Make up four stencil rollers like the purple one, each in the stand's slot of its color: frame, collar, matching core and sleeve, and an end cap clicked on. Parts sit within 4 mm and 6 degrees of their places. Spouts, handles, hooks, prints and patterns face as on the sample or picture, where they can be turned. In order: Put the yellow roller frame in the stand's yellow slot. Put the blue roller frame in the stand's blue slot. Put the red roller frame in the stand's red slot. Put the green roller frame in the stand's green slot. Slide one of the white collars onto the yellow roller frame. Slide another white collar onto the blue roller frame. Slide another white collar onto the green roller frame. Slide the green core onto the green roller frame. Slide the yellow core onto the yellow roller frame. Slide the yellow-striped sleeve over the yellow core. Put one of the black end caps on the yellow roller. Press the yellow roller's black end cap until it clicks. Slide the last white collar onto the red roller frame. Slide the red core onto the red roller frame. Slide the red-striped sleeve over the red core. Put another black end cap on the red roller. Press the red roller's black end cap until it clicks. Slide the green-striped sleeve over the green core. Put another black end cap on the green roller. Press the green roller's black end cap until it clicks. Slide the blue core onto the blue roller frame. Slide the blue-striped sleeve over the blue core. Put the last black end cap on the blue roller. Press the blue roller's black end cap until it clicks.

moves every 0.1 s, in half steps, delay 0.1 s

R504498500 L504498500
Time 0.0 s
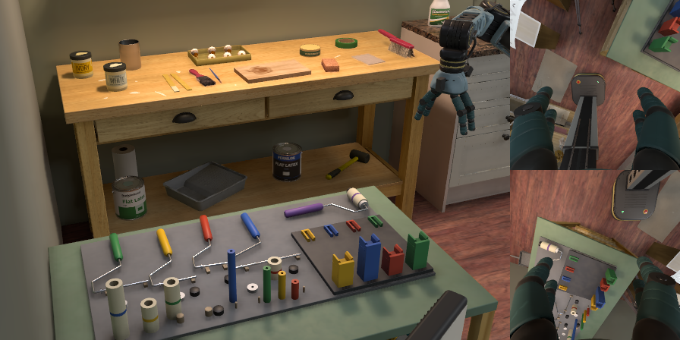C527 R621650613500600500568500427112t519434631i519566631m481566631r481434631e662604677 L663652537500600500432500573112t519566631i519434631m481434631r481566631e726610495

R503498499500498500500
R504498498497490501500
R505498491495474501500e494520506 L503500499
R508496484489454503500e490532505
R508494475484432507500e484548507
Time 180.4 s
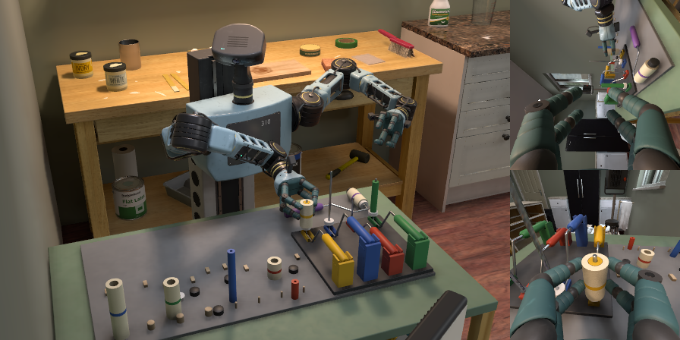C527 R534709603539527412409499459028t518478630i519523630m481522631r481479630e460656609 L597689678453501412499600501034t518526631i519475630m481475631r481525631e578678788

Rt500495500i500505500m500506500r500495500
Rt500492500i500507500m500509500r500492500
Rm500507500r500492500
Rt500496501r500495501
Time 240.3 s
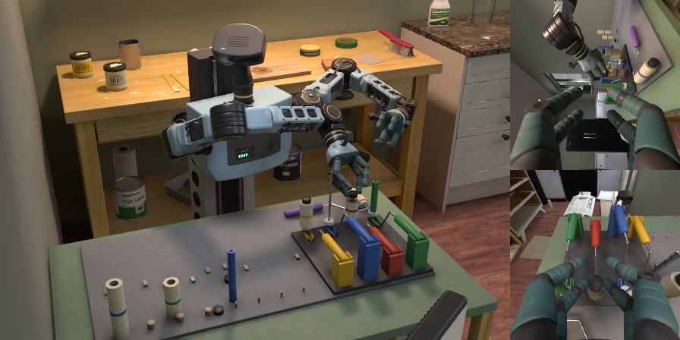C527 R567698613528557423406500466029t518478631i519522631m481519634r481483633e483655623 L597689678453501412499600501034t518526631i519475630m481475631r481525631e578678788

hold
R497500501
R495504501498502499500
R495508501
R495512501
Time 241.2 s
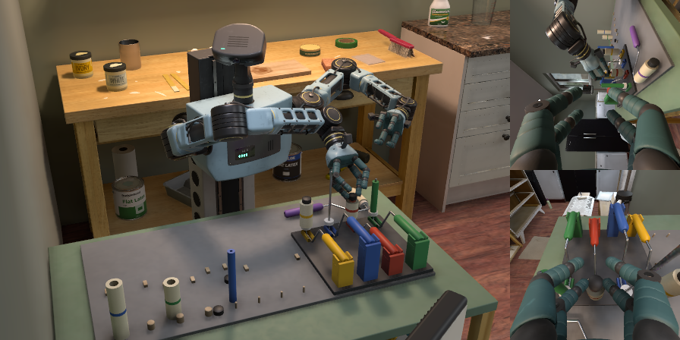C527 R566700613527557422406500467029t518478631i519522631m481519634r481483633e483655623 L597689678453501412499600501034t518526631i519475630m481475631r481525631e578678788

R497510501
hold
hold
R497504501
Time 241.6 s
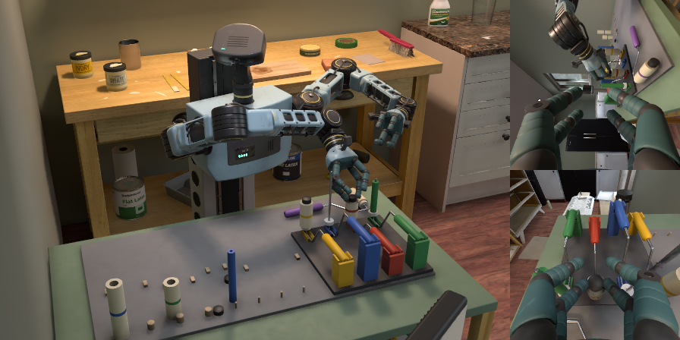C527 R566701613527557422406500467029t518478631i519522631m481519634r481483633e483656623 L597689678453501412499600501034t518526631i519475630m481475631r481525631e578678788

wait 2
R497500501502500501500m500495499r500505499
R498496499m500499500r500499500
R497490498t500498500i500502500m500502500r500498500
R498486496502498501500t500495500i500505500m500504499r500496499
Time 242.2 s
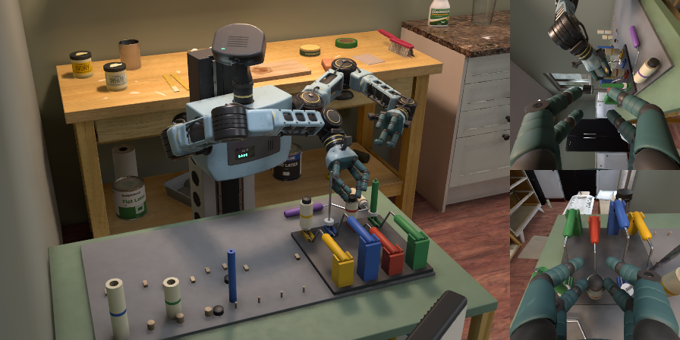C527 R566701613527557423406500467029t518477631i519522631m481519634r481482634e483656623 L597690678453501412499600501034t518526631i519475630m481475631r481525631e578678788

R499482495t500494500i500506500m500511498r500490498
R499480495t500499500i500502500m500509498
Rt500501500m500505498r500494499
Rm500500499r500499499
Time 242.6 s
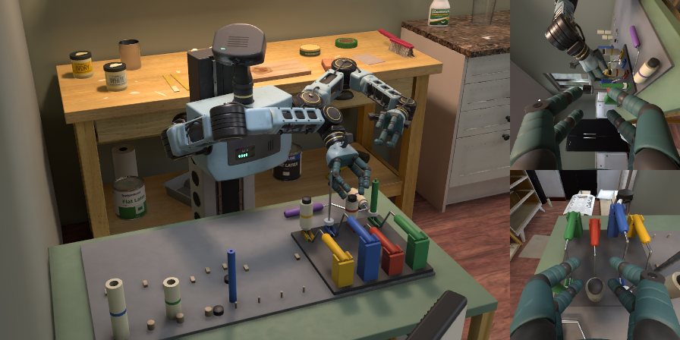C527 R566699612527558423406500466037t518473631i519527631m481528633r481473632e482655622 L597689678453501412499600501034t518526631i519475630m481475631r481525631e578678788

Rm500498499
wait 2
Rt500512500i500488500m500487500r500512500
Rt500506499i500490498m500490498r500510498
Rt500503500i500496500m500496500r500504500
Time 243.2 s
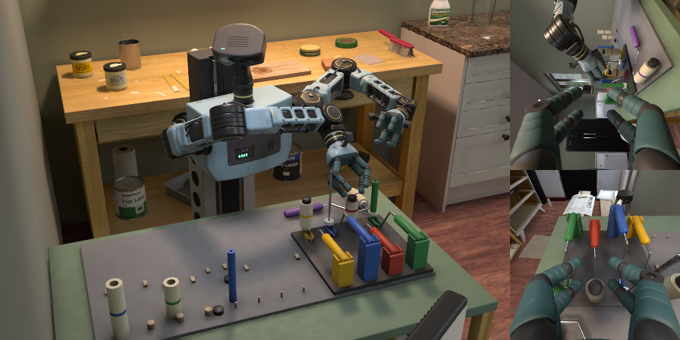C527 R566698612527558423406500466032t518476631i519524631m481525631r481475631e482655623 L597689678453501412499600501034t518526631i519475630m481475631r481525631e578678788

Rt500505500i500495500m500495500r500505500
Rt500510497i500487495m500486495r500514495
Rt500504500i500496500m500496500r500504500
Rt500506498i500490496m500490496r500510496
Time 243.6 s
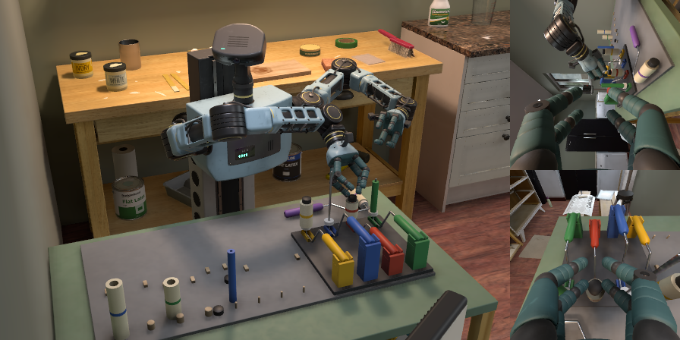C527 R566698612527558423406500466013t518485630i519515630m481515631r481485630e482655623 L597689678453501412499600501034t518526631i519475630m481475631r481525631e578678788

Rt500511495i500482492m500482492r500518492
Rt500501500i500498500m500497500r500502500
Rt500495503i500508504m500508504r500492504
R496500500m500508503
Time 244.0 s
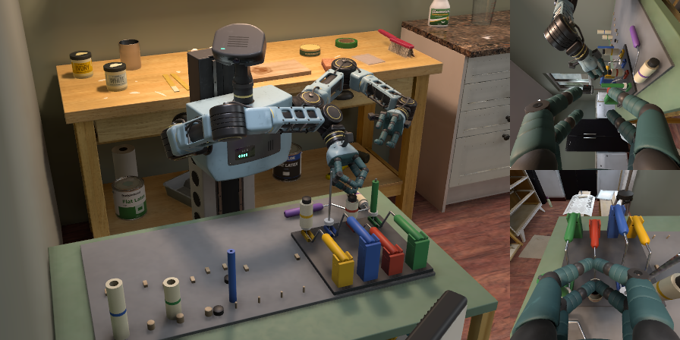C527 R566698612527558423406500466000t518492628i519504627m481506628r481494628e482655623 L597689678453501412499600501034t518526631i519475630m481475631r481525631e578678788

R496502500498502499500r500494502
R496508500
R498512499
R499516497
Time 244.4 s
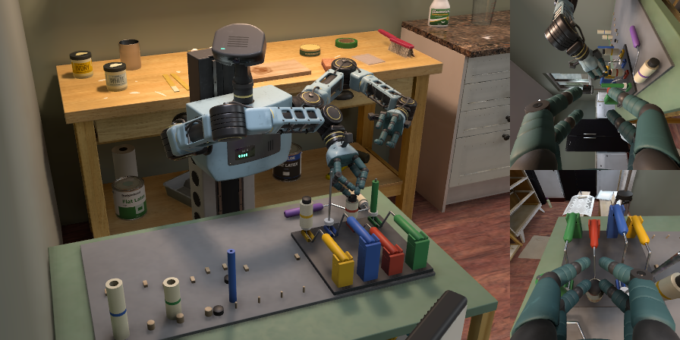C527 R566699612527557423406500467010t518487631i519513631m481514631r481486631e482655623 L597689678453501412499600501034t518526631i519475630m481475631r481525631e578678788

R500518496
R499522495
R499526495
R499524495
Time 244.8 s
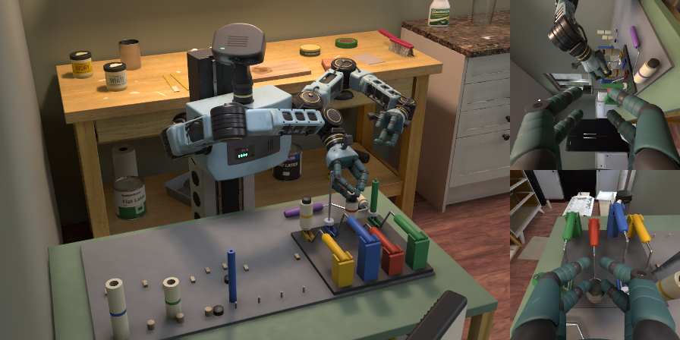C527 R566700611527557422406500467011t518486631i519513631m481514631r481486630e483656622 L597689679453501412499600501034t518526631i519475630m481475631r481525631e578678788

R501524494r500499501
R500516496m500499501
R500502500r500499502
R497490501
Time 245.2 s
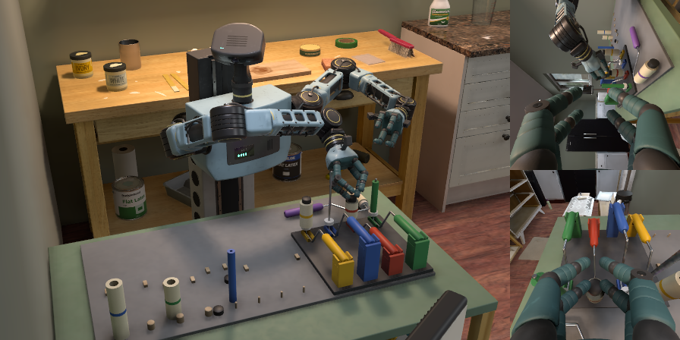C527 R566700611527557422406501467011t518486631i519513631m481515630r481486630e483656622 L597689679453501412499600501034t518526631i519475630m481475631r481525631e578678788

R496478502r500500502
R496474502
R496478502
Rr500501499
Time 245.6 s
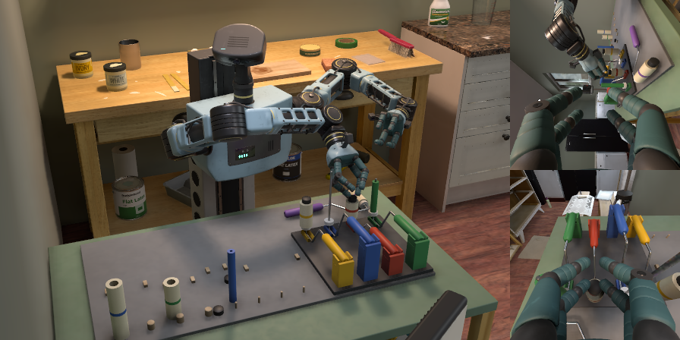C527 R566698611527558423406500467011t518486631i519513631m481514631r481485632e482655623 L597690678453501412499600502034t518526631i519475630m481475631r481525631e578678788

R496494502
hold
hold
R497480501t500495500i500505500m500505500r500495500
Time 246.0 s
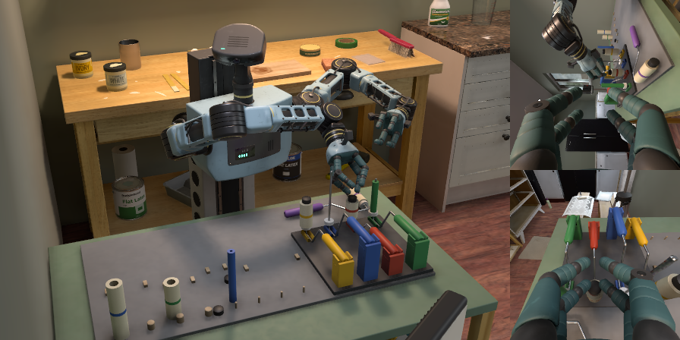C527 R566697612527557423406500467011t518486631i519513631m481514631r481486631e482654623 L597689678453501412499600501034t518526631i519475630m481475631r481525631e578678788

R497456501t500483500i500517500m500517500r500483500
R497420501
R496392500
R486374492
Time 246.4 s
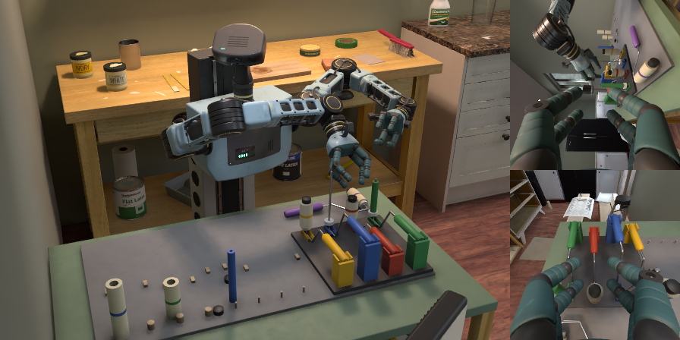C527 R566689612527557423406500467039t518472631i519527631m481527632r481473631e481652624 L597689678453501412499600501034t518526631i519475630m481475631r481525631e578678788

R470376480
R442412456503500499500
R414454434504502500500i500501500r500499500e414482460
R393492417506502501500
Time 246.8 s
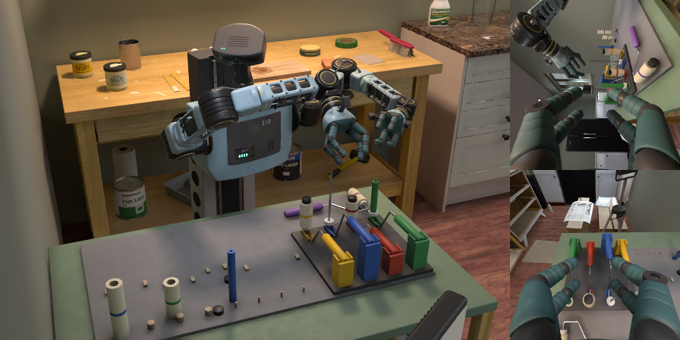C527 R561671608527558423406500467045t518470631i519530631m481530631r481470631e476646625 L597689678453501412499600501034t518526631i519475630m481475631r481525631e578678788

R386510410506504501500
R384518409506504501500
R386522410508504502500
R386524410
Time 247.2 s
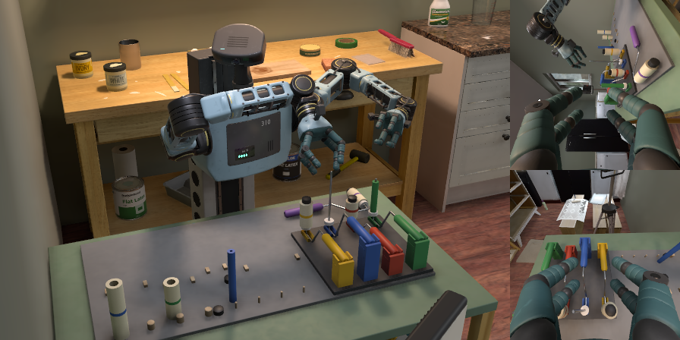C527 R543672593526561425405501468045t518470631i519531631m481531631r481469631e458647615 L597689678453501412499600501034t518526631i519475630m481475631r481525631e578678788

R386524410507504504500
R386524410507504504500
R386524410507504504500
R386524410506504501500e394544494
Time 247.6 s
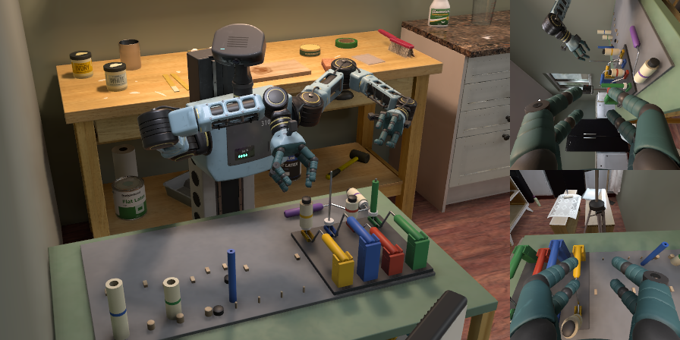C527 R524676578524564427405501470045t518470631i519531631m481531631r481469631e439653609 L597689678453501412499600501034t518526631i519475630m481475631r481525631e578678788

R386524410506504501500e398544502
R386524410506502501500
R385524412506502501500
R385526412505504503500
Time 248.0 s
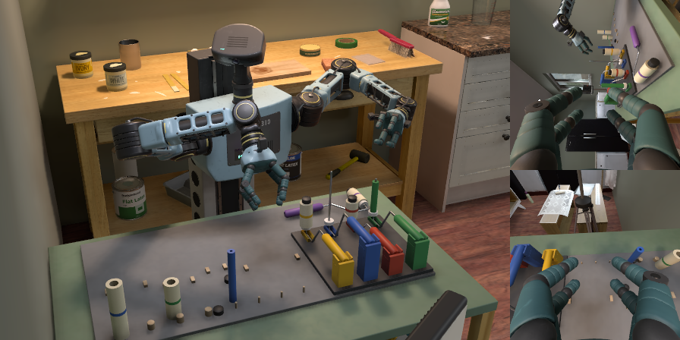C527 R506680563522567429404501471045t518470631i519531631m481531631r481469631e422661608 L597689678453501412499600501034t518526631i519475630m481475631r481525631e578678788

R386524410505504503500
R386524410505504503500
R386524410506504501500
R386522410506504501500
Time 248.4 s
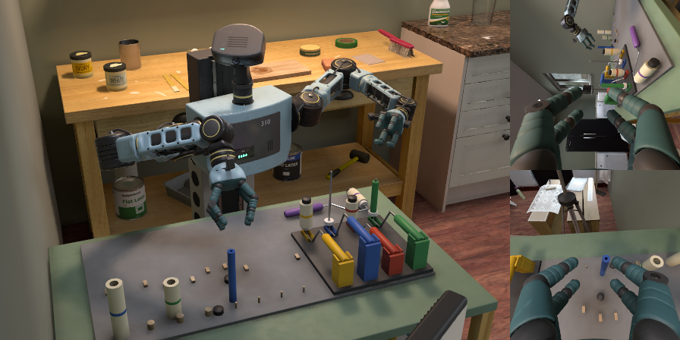C527 R487684548520570431404501472045t518470631i519531631m481531631r481469631e409669611 L597689678453501412499600501034t518526631i519475630m481475631r481525631e578678788

R386524413506504501500e464524518
R388524414505502503500
R393526417505502503500
R401534424
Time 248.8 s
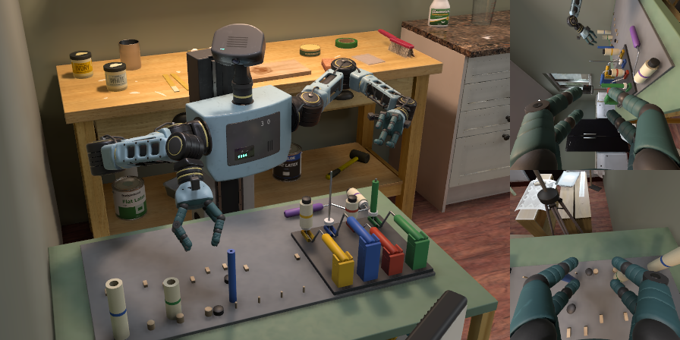C527 R469689533519573434404501473045t518470631i519531631m481531631r481469631e402674613 L597689678453501412499600501034t518526631i519475630m481475631r481525631e578678788

R414542434503502502500
R439546454502502501500
R464544474
R486530489
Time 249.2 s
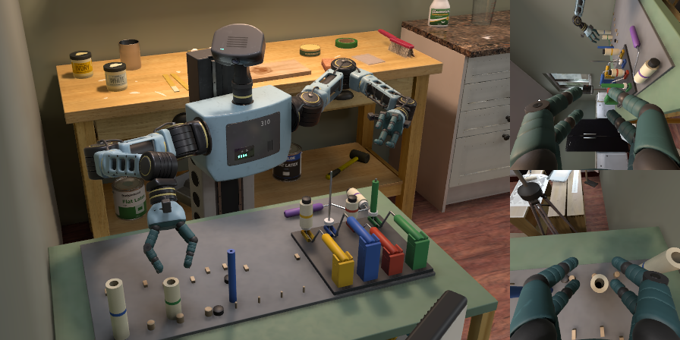C527 R456696523518574436403501474045t518470631i519531631m481531631r481469631e400678614 L597689678453501412499600502034t518526631i519475630m481475631r481525631e578678788

hold
hold
hold
hold
hold
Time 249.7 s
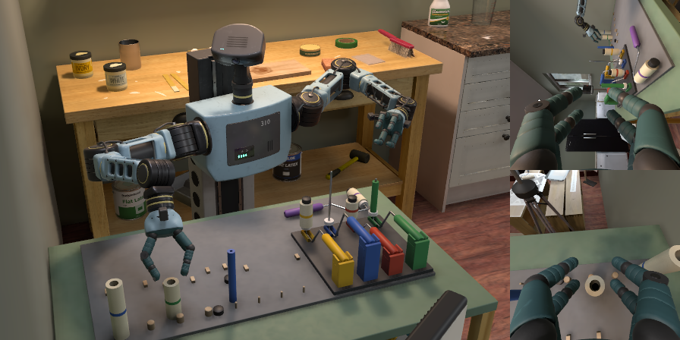C527 R455699522517574435403500475045t518470631i519531631m481531631r481469631e399679615 L597689678453501412499600502034t518526631i519475630m481475631r481525631e578678788

hold
R501500503
hold
R501500503
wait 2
R499512502
R499526502
R498536503
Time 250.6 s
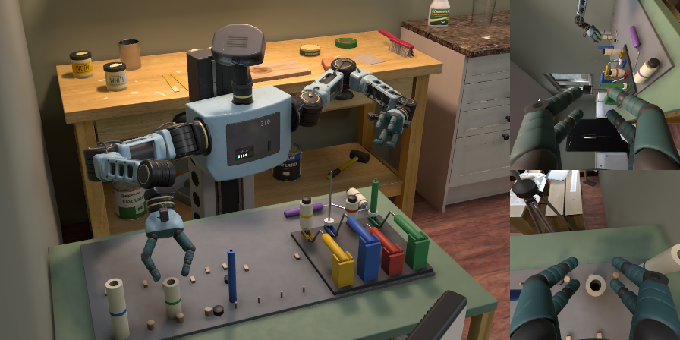C527 R455700522517574435403500475045t518470631i519531631m481531631r481469631e399679615 L597689678453501412499600502034t518526631i519475630m481475631r481525631e578678788

R498536503
R499524502500502500500
R499512502
hold
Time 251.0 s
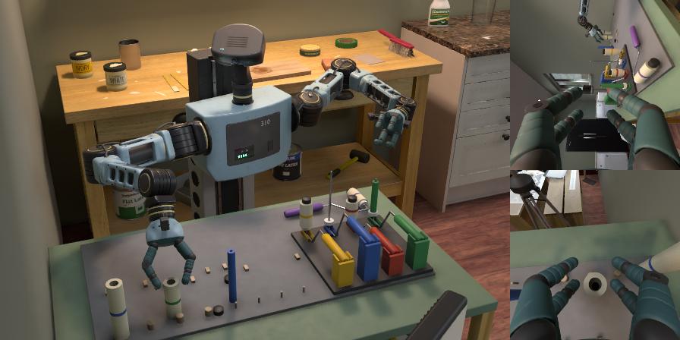C527 R455705522517574435403500475045t518470631i519531631m481531631r481469631e398681615 L597689678453501412499600502034t518526631i519475630m481475631r481525631e578678788

hold
hold
Rt500502500i500498500m500488500r500512501
Rm500482496r500518496
Rm500482496r500518496
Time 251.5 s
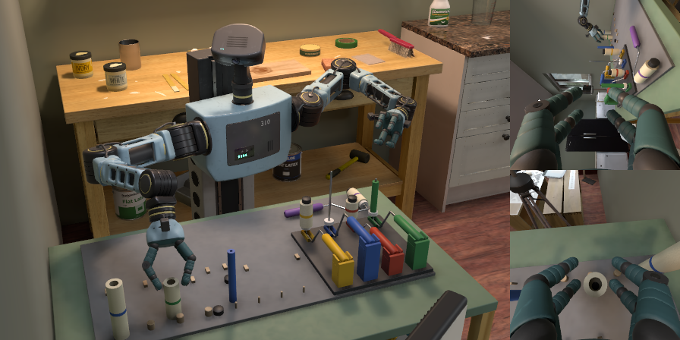C527 R455705522517574435403500475044t518470631i519530631m481526632r481474632e398681615 L597689678453501412499600502034t518526631i519475630m481475631r481525631e578678788

Rm500482494r500518494
Ri500499500m500482494r500518494
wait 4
R499480502
R501456503
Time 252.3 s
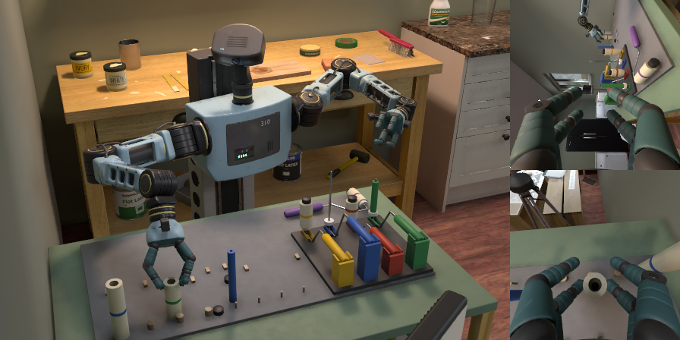C527 R455705522517574435403500475041t518471631i519529631m481522631r481478631e398681615 L597689678453501412499600502034t518526631i519475630m481475631r481525631e578678788

R504420505
R510394511499498502500
R529380525499496502500e527454490
R552382541500494500500
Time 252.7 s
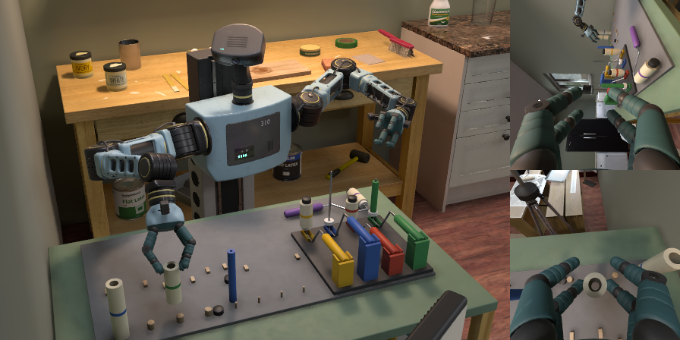C527 R456693523517574435403500475041t518471631i519529631m481522631r481478631e400678614 L597689678453501412499600502034t518526631i519475630m481475631r481525631e578678788

R574392556500492500500
R585408568500490500500
R596422574500488500500
R601432580500488500500
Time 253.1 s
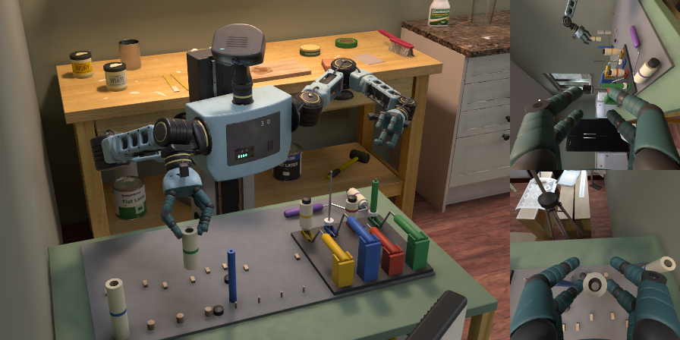C527 R468675531520574436405500470041t518471631i519529631m481522631r481478631e406670612 L597689678453501412499600501034t518526631i519475630m481475631r481525631e578678788

R607444583500486500500
R610452585500486500500e548456494
R612462586500486500500e550456495
R612470586500486500500
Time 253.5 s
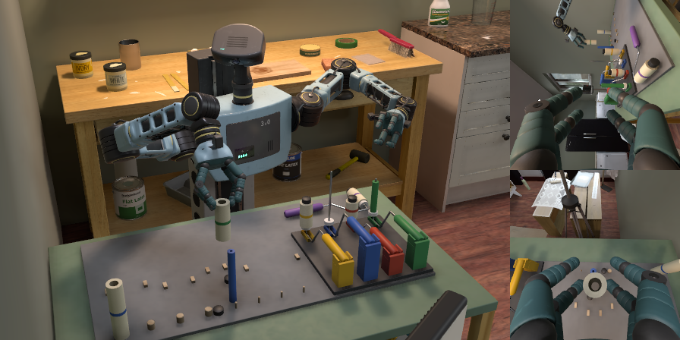C527 R486666545524574437407500463041t518471631i519529631m481522631r481478631e413664611 L597689678453501412499600502034t518526631i519475630m481475631r481525631e578678788

R614478587500486500500
R612486589501486498500
R614492590501486498500
R612496589501484498500
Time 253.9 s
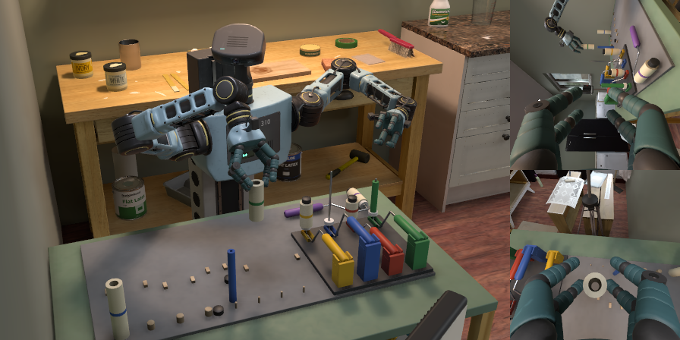C527 R505663559529574439410499457041t518471631i519529631m481522631r481478631e422657610 L597689678453501412499600501034t518526631i519475630m481475631r481525631e578678788

R614496590500484500500e574466505
R614498587500484500500e578464510
R615496588500486500500
R615498588501486498500
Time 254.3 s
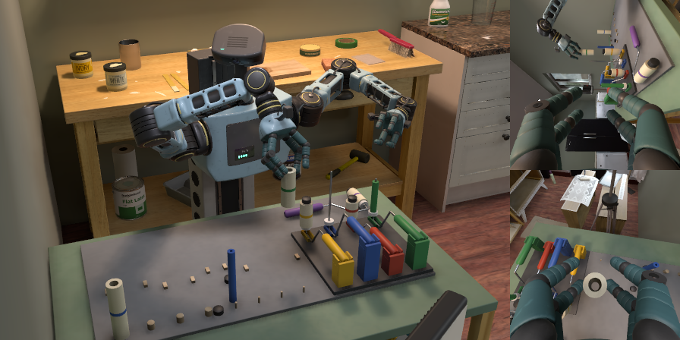C527 R524662573533574442414499449041t518471631i519529631m481522631r481478631e434652610 L597689678453501412499600502034t518526631i519475630m481475631r481525631e578678788

R612496589501486498500
R612498589501484498500
R612496589500484500500
R612498589500484500500
